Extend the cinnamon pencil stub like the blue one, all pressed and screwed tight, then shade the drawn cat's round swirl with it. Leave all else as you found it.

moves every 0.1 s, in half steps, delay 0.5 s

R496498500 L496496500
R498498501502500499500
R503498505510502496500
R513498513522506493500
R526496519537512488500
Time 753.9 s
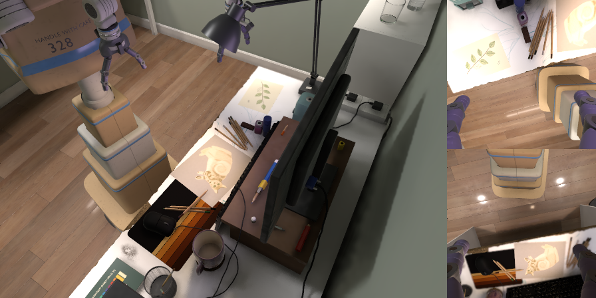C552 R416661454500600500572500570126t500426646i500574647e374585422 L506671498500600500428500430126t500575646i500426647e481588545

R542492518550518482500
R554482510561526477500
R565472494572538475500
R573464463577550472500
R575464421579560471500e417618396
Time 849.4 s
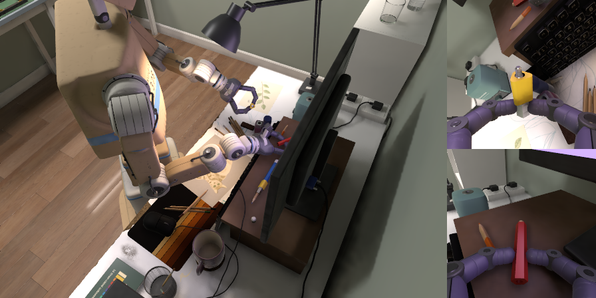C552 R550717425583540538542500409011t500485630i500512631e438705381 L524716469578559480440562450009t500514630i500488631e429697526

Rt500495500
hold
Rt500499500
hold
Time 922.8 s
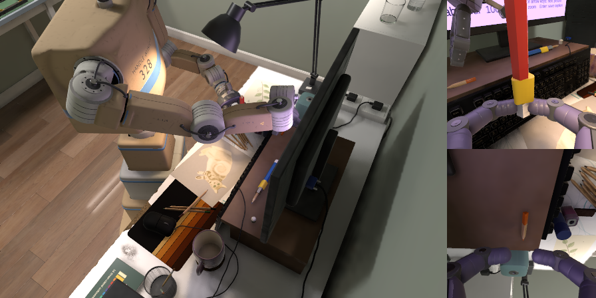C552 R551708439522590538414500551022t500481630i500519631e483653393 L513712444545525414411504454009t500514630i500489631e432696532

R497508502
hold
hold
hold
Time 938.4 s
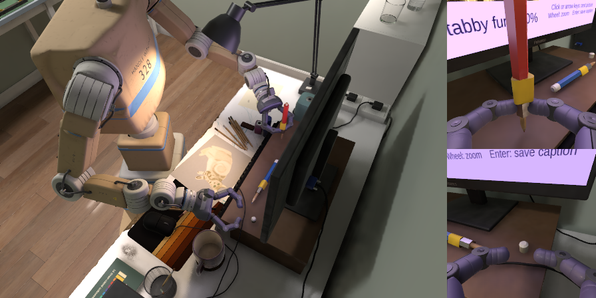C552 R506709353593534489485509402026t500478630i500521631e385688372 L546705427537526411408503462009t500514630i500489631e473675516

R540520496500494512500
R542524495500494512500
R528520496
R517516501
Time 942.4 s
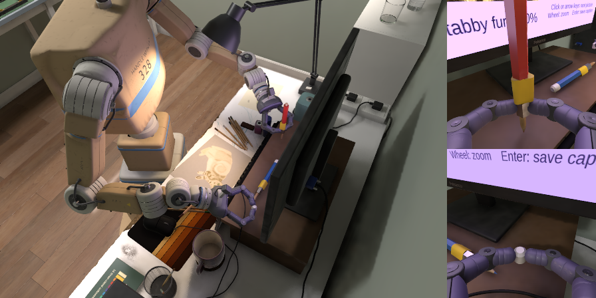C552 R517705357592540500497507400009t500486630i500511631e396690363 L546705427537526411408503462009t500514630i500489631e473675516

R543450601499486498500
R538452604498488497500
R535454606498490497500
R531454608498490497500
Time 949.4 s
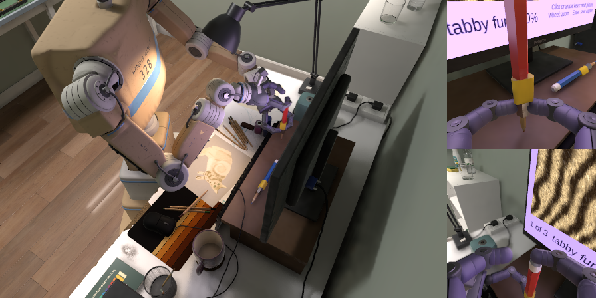C552 R545670434589536528530499405019t500482630i500517630e454685375 L546705427537526411408503462009t500514630i500489631e473675516

R498520501i500503502e493504497
R499520498i500503503e493504500 L500498500
R499522498i500504504e492506498
Re492506498
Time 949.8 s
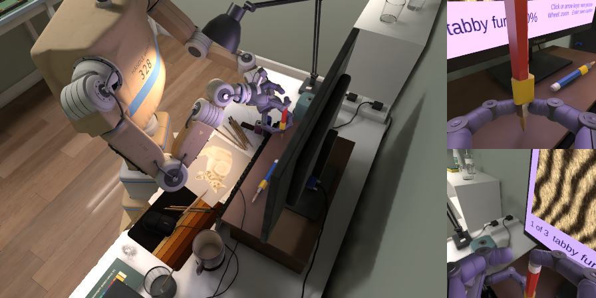C552 R545670434589535528531499405018t500482630i500516629e454685375 L546705427537526411408503462009t500514630i500489631e472675516

R497524499500500504500i500505504
R499526498i500505505
hold
R499528498i500506505
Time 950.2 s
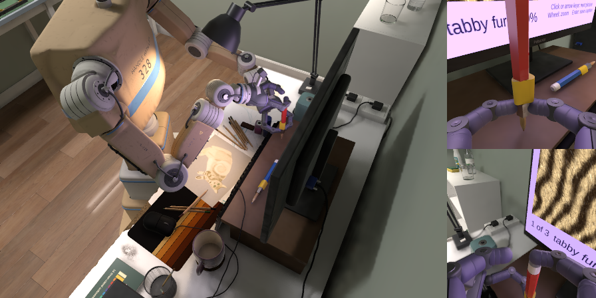C552 R545670434589535528531498405018t500482630i500516628e454684374 L546705427538526411408504462009t500514630i500489631e473675516

R499530498 L499496498
R499532498i500507506
hold
hold
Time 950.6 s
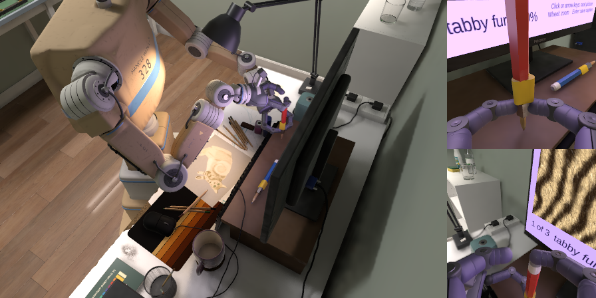C552 R545671435589535529531498405018t500482630i500516629e454685374 L546706427538526411408504462009t500514630i500489631e473675516

Ri500507506
hold
Ri500508506
hold
R499528498t500494500i500514506
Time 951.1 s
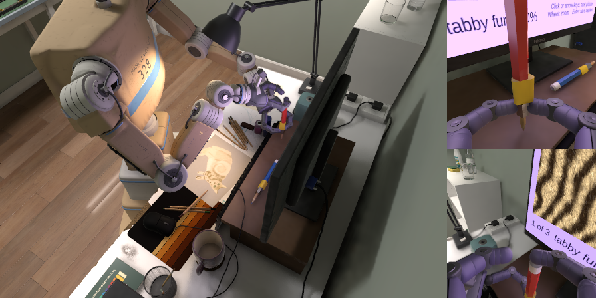C552 R545671435589535528531498405019t500482630i500517629e454685374 L546706427538526411408503462009t500514630i500489631e473675516

R499516498t500490500i500521505
R498504497t500491501i500521505
R490490495t500495500i500518504
R479476492i500511502
R466466491i500505500
R461464491i500493498
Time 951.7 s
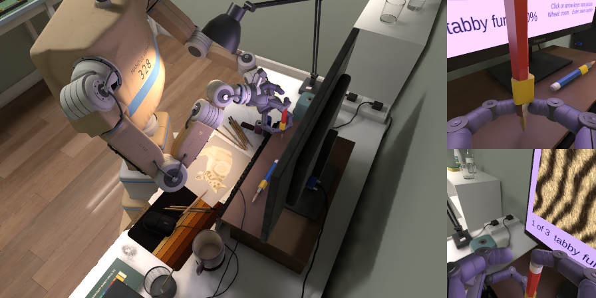C552 R545671435589535528531498405022t500480630i500519630e454685374 L546706427537526411408503462009t500514630i500489631e473675515

R473476496i500489497
Ri500489497
hold
R498498501 L497498502
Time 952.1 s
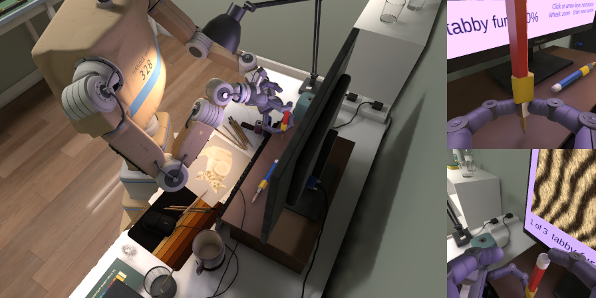C552 R544669433589537528531498405052t500471630i500539634e454685375 L547705427537526411408503462009t500514630i500489631e473675516

hold
hold
hold
hold
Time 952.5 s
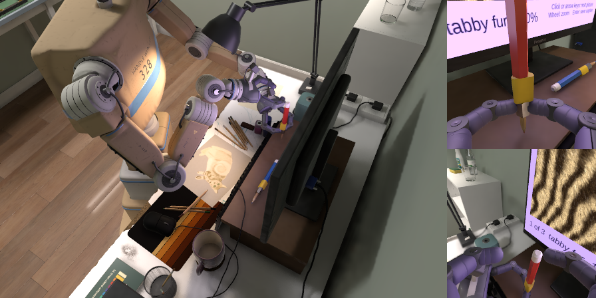C552 R539664432589536528531499405043t500471630i500531632e452686376 L546705427537526411408503462009t500514630i500489631e473675516

R497500502
hold
hold
R498498504
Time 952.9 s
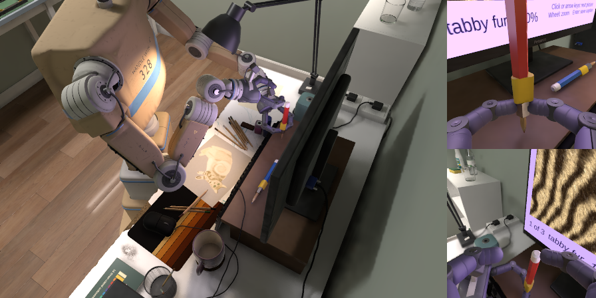C552 R539664432589536528531499405041t500471630i500528631e452686376 L546706427537526411408503462009t500514630i500489631e472675516

hold
hold
R483492499t500495504i500510509 L497490502
R467492490t500488512i500522516 L497482502
R447512470498496494500t500473515i500527513 L497472499
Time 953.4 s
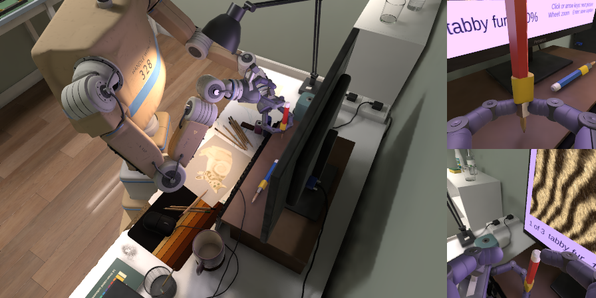C552 R539664432589536528531499405041t500471630i500528631e452686376 L546706427537526411408503462009t500514630i500489631e472675516

R433538450498492489500t500469510i500527506e397530435 L491466501499500498500
R417560441497488488500t500477504i500519501e369516410 L462470503490502492500
R411570446497484492500t500487500e363494397 L428476510480502484500
R411572450497484495500e368472401 L399486517476504477500
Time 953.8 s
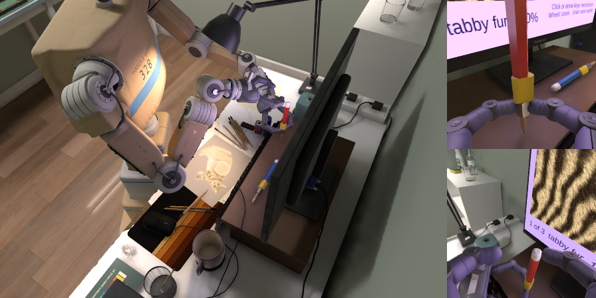C552 R537664432589536528531499405050t500468633i500534637e452686375 L546705427537526411408503462009t500514630i500489631e472675516

R410576453496484498500e372454411 L381494519476508473500
R412578454496486498500e379440423 L375506516481514474500
R411580457497486499500e392430436 L375518513490518480500
R413582461497486499500 L384532501505524492500
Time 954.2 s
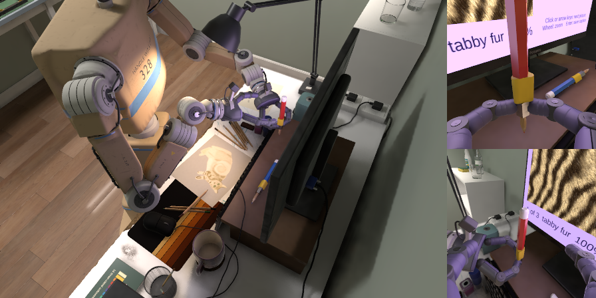C552 R523673421589531534537495407114t500435646i500566647e434690362 L542700428538521410407505462009t500514630i500489631e469679518

R416582466497486499500 L395544484518528503500
R418588472498486501500 L415558467531530518500
R421592480501486502500 L435566454535526530500
R426600492502488503500 L444582457527514530500
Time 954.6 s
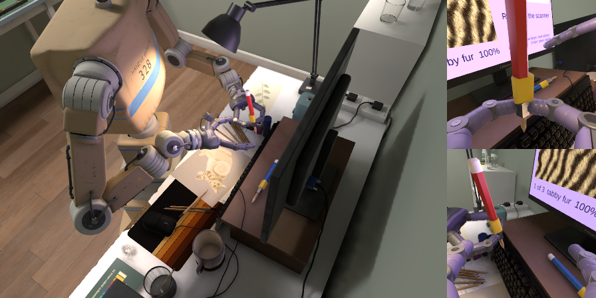C552 R504689411585530543547493412120t500431646i500568646e407681343 L518699430534503406407516467009t500514630i500489631e449692525

R438604507505490504500 L447592470512502523500
R458606531506494506500 L450584489498494511500
R486602552506498506500 L463560505488492500500
R515598569506504506500 L479534508491494496500
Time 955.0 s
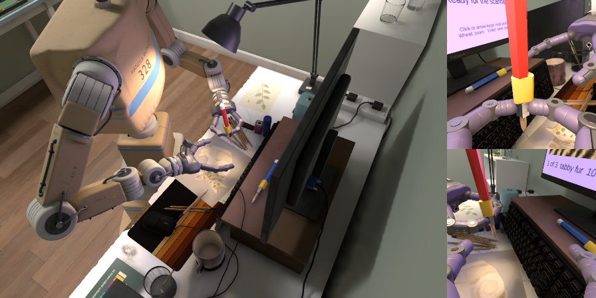C552 R487707404580531551556492417120t500431646i500568646e391667335 L498710426515519403402513487009t500514630i500489631e443694528

R536588574504508507500 L494512506496496498500
R539566561499508506500
R532544543496508505500
R520522523
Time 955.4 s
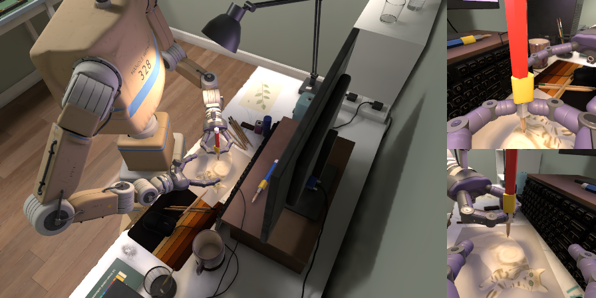C552 R476729407576531557560496420120t500431646i500568646e387670339 L488728420511526404401500489009t500514630i500489631e442694523

R505506508
hold
hold
L498498501
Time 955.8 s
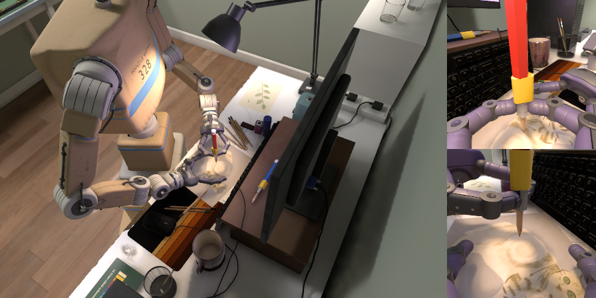C552 R483746420578532553557500418120t500431646i500568646e392685357 L486731421513523403401501487009t500514630i500489631e439695523

hold
R500498500
R499498498
R499496498 L500498500
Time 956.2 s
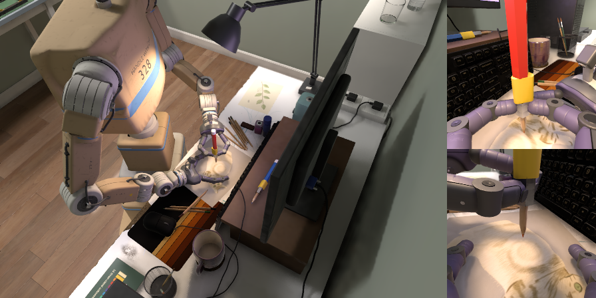C552 R485748422578534552555500417120t500431646i500568646e394688361 L486730421513523404401501487009t500514630i500489631e439695523

Lt500477481i500533470
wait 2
L499496503
R498496501e498508494 Le499510506
Re495514489 Le495524508
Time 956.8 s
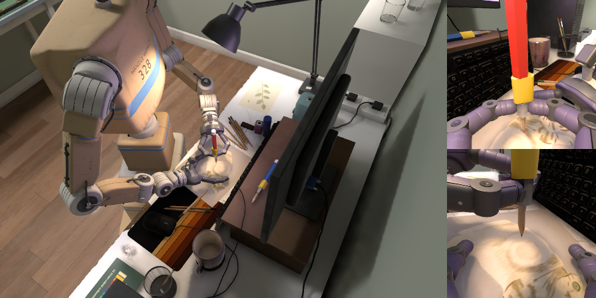C552 R485748422578534552555500417120t500431646i500568646e394688361 L486731421513523404401501487009t500514630i500489631e439695523

Re493522485 L497496502e493534507
R499496503e492522488 Le492534505
Re494522490 L498498501e495532503
R499498503e495518492 Le499526503
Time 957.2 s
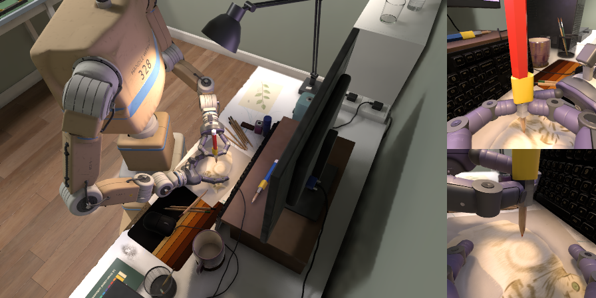C552 R485748421578534552555500417120t500431646i500568646e394688360 L487731421513523403401501487009t500514630i500488631e439695523

R498498501e497512495
Re499504498
hold
hold
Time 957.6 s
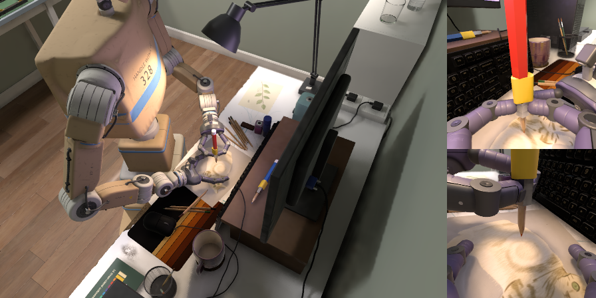C552 R485748421578534552555500417120t500431646i500568646e392691358 L486730421513523404401501487009t500514630i500488631e438700524

hold
hold
R499502503
R499510503
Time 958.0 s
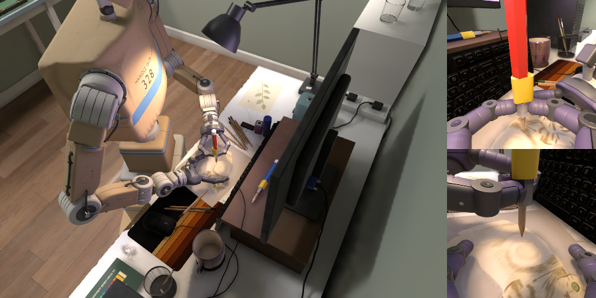C552 R485748421578534552555500417120t500431646i500568646e391694357 L486730421513523404401501487009t500514630i500488631e437704525

R498512504
R498508504
R499504503
R499502503
R498502501
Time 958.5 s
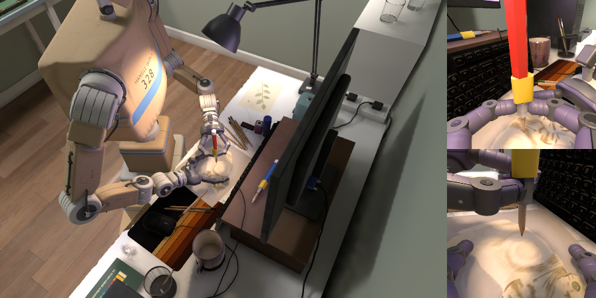C552 R485749421578534552555500417120t500431646i500568646e392694357 L486731421513523404401501487009t500514630i500488631e437704525

R498504501
hold
hold
Rt500500501 L498504501
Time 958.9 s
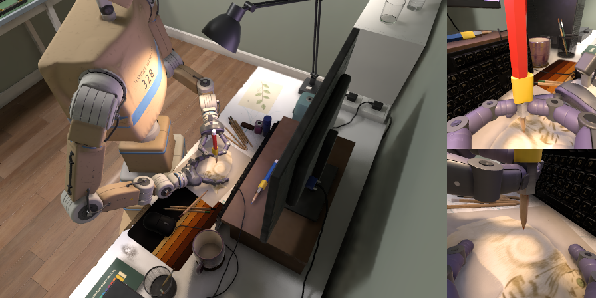C552 R485751422578534552555500417120t500431646i500568646e392695358 L486731421513523404401501487009t500514630i500488631e437704525

R498506501 L497510502503500501500
L494518502504500500500
L494522502506500498500
Ri500500501 L496526500507500500500
L497524502
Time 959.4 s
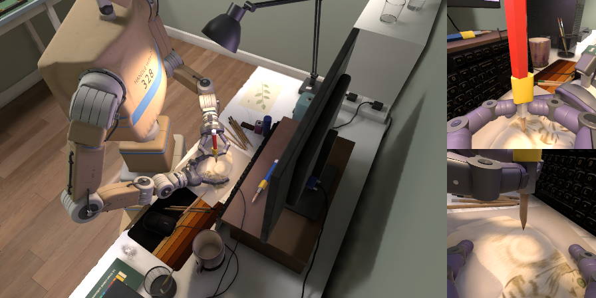C552 R485751422579533552555500417120t500431646i500568646e392695358 L486731421513523404401501487009t500514630i500488631e437704525

L497520502504500500500
L498512501
R498504501 L498506501
Rt500501500 L498500501
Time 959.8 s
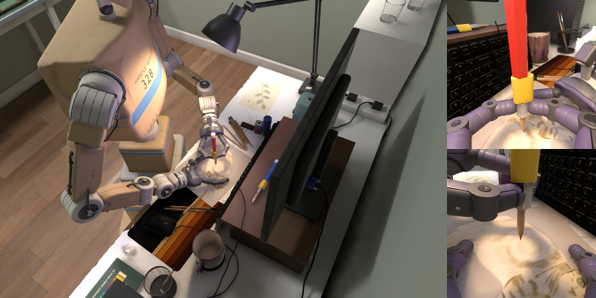C552 R485751422579533552555500417120t500431646i500568646e392695358 L486735421513525404401502487009t500514630i500488631e437704524

Rt500501499
Ri500500499
hold
L498498501
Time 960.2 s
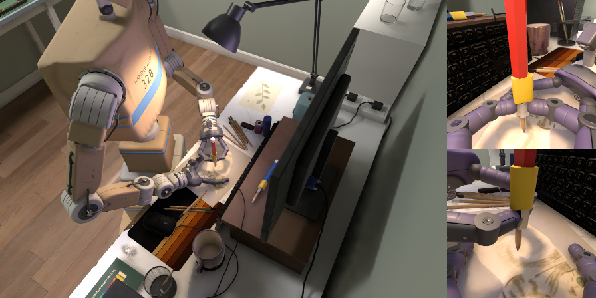C552 R485751422579533552555500417120t500431647i500568647e392695358 L485739421513528405401502487009t500514630i500488631e438704524

R497506499 L498500501
L498502501
hold
Rt500501501 L500500500
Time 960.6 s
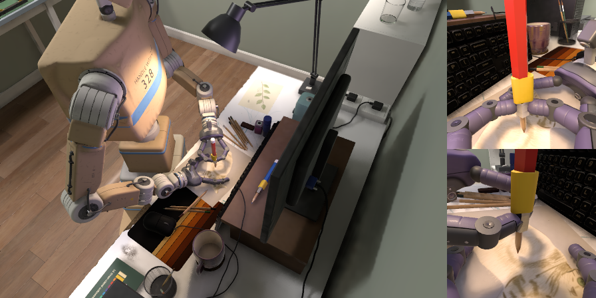C552 R485751422579533552555500417120t500432646i500568647e392695358 L485740421513528405401502487009t500514630i500488631e438704524

L498502501
Ri500500501 L498502501
L498502501
L498498501
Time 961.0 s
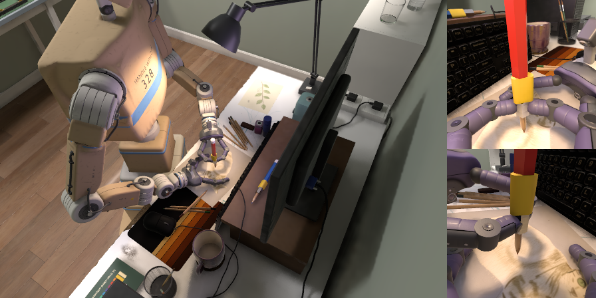C552 R485751422579533552555500417120t500431645i500568646e392695358 L485740421513528405401502487009t500514630i500488631e438704524

hold
hold
hold
hold
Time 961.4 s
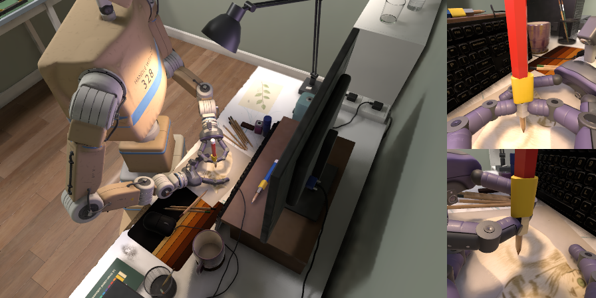C552 R485751422579533552555500417120t500431646i500568647e392695358 L485740421513528405401502487009t500514630i500488631e438704523

hold
L499498498
Rt500500501 L502498492
L503498486
L504498483
Ri500500499
L500498507
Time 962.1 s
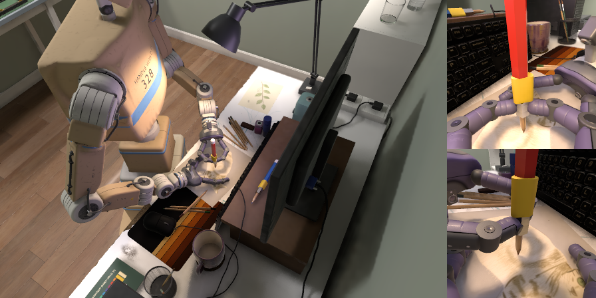C552 R485751422579533552555500417120t500432646i500568647e392695358 L485740421513528405401502487009t500514630i500488631e438704523

Rt500501500 L497498521
L497498528
Ri500501500 L497498521
Rt500501500 L499500498
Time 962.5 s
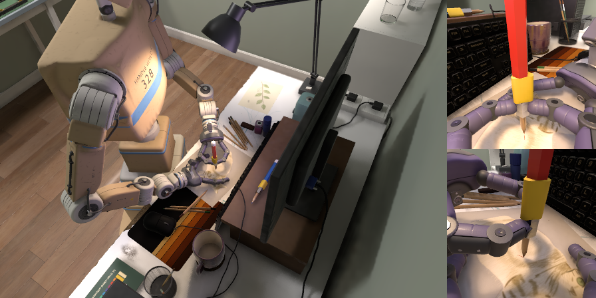C552 R485751422579533552555500417120t500431647i500568647e392695358 L486741418513528405401502487009t500514630i500488631e439703521

L502500477
R497504499 L504498469
L502498477
R497506499t500501500 L499498503
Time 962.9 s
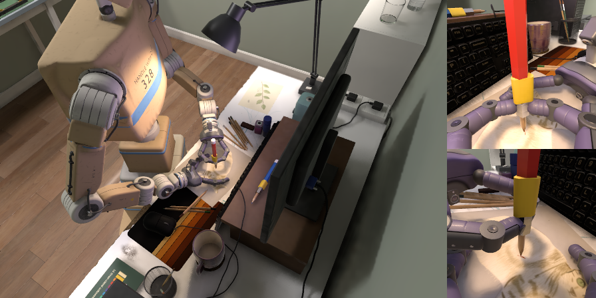C552 R485751422578533553556500417120t500431646i500568646e393695358 L486740421513529405401502487009t500514630i500488631e438704523

L497498528
L495498541
Rt500501500i500500501 L497498528
L499500498
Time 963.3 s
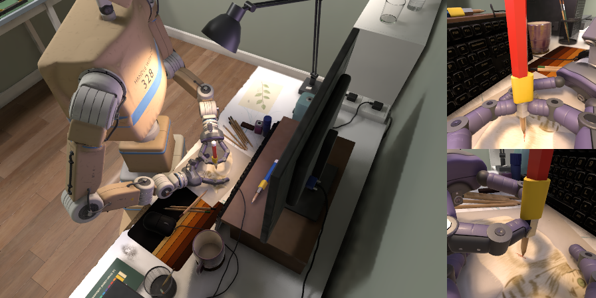C552 R485751422578533552555500417120t500432646i500568646e392695358 L486741418513528405401502487009t500514630i500488631e439703521

L503498472
L507498460
L505498471
R497506499498500501500 L500498504
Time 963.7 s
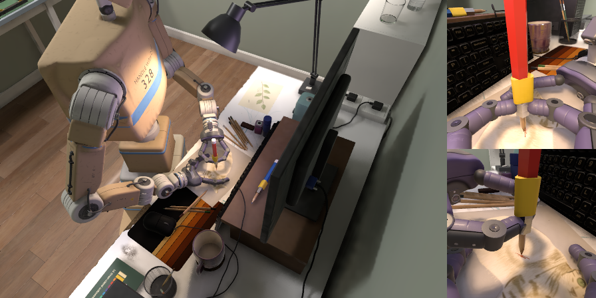C552 R485751422579533552555500417120t500432646i500568646e392695358 L486741422513529405401502487009t500514630i500488631e438704524

L495498534
Ri500500499 L494498546
L495498534
L499498498
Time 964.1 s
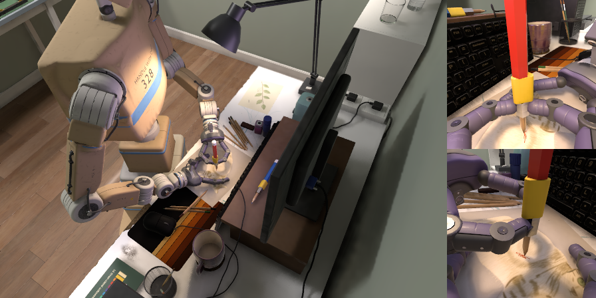C552 R485751422579533552555500417120t500432646i500568647e392695358 L487741418513528405401502487009t500514630i500488631e440703521

L503498467
L506498454
L505498466
Rt500500501 L499498503
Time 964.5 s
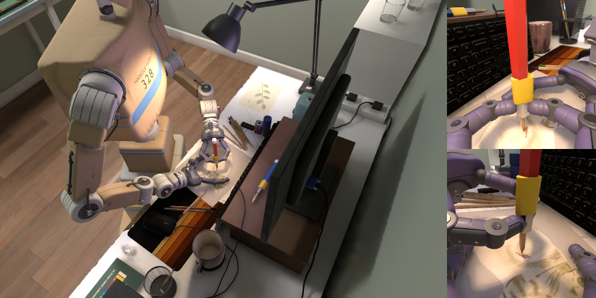C552 R485751422579533552555500416120t500432646i500568647e392695359 L486741422513529405401502487009t500514630i500488631e438704524

L493500538
Ri500500501 L491500553
L494500539
L501500502
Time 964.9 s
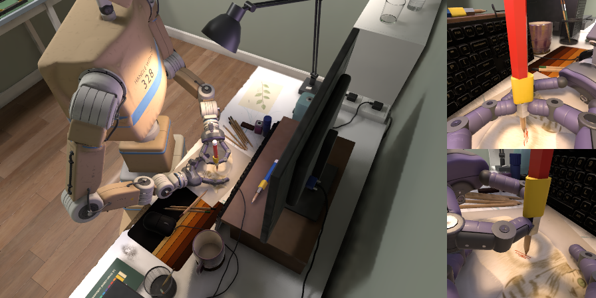C552 R485751422579533552555500417120t500432646i500568646e392695358 L487741418513528405401502487009t500514630i500488631e440703520

L506498465
L507498448
Rt500500499 L505498463
R498506501 L498498504
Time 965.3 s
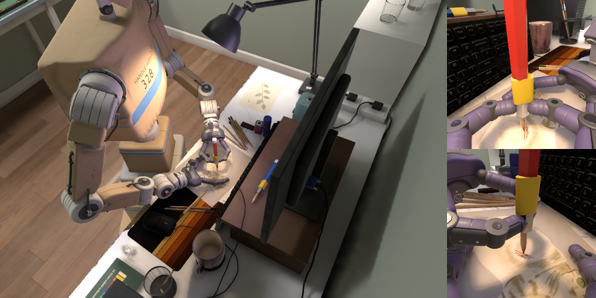C552 R485751422579533552555500417120t500431646i500568646e392695358 L486741422513528405401502487009t500514630i500488631e439704524

L494498539
L492498558
Ri500500499 L495498544
L500498500
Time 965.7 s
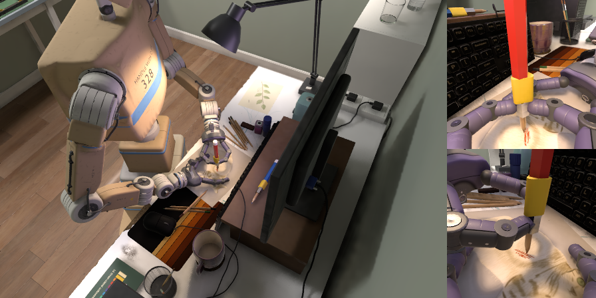C552 R485751422579533552555500417120t500431647i500568647e392695358 L488741418513528405401502487009t500514630i500488631e440703520

L504498462
L507498444
Rt500500501 L506498461
L499498506
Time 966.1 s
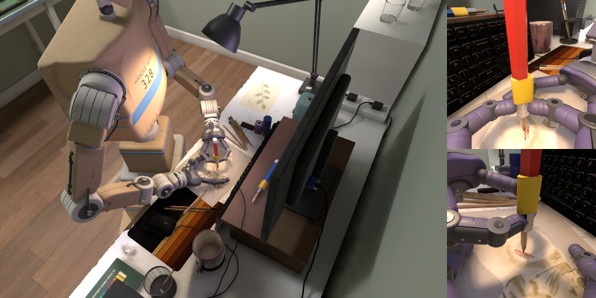C552 R485751422579533552555500416120t500431646i500568647e392695359 L487741422513529405401502487009t500514630i500488631e439704524

Ri500500501 L495498544
L491498560
Rt500501500 L493498545
L500498500
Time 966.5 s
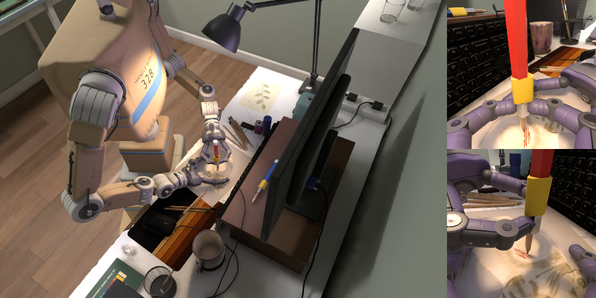C552 R485751422579533552555500417120t500431645i500568646e392695358 L488741417513528405401502487009t500514630i500488631e441703519

L505500459
L507500441
L506498458
L500498504
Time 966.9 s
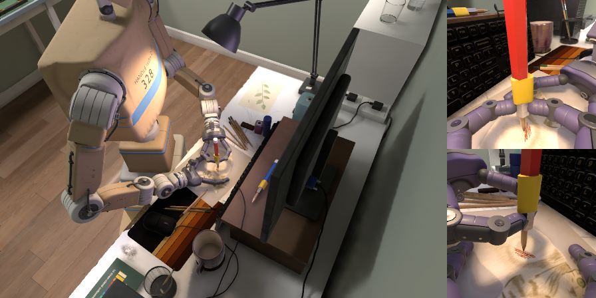C552 R485751422579533552555500417120t500431646i500568647e392695358 L487741422513529405401502487009t500514630i500488631e439704523

L494498546
L490498566
L492500548
L501498502
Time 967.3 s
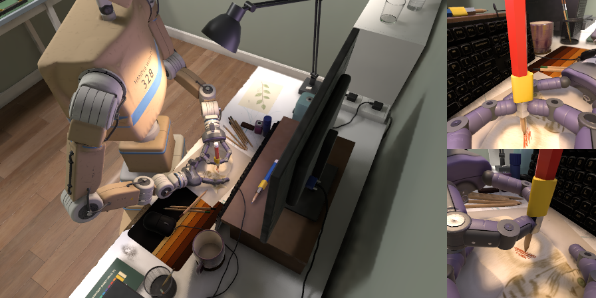C552 R485751422579533552555500417120t500432646i500568647e392695358 L488741417513528405401502487009t500514630i500488631e441703519

L506498458
L508498438
L505498456
L500498504
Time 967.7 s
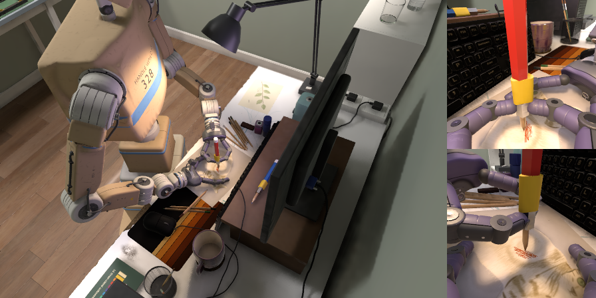C552 R485751422579533552555500416120t500432646i500568647e392695359 L488741422513529405401502487009t500514630i500488631e439704523

L494498549
Ri500500499 L491500568
L494500549500500500500
L500498500
